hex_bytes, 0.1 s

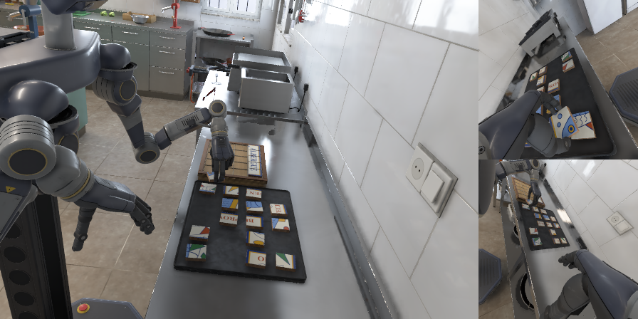R -183 441 516, 0 100 0, 76 0 66, 96, tips 15 -12 123, 21 106 124, 4 106 125, -13 107 122, -28 104 102. L -7 642 1123, 1 100 -3, -28 3 96, 51, tips 15 -13 124, 24 -79 125, 6 -80 125, -10 -41 56, -22 -41 52. Base. Camera 715, 6 45 89, 99 -12 0

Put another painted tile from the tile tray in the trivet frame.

8048037FE80080080000080080080080080080080080080080080080080080080075A8E67F381D7EF7249F4800800800800800800800800800800800800800800800800800800
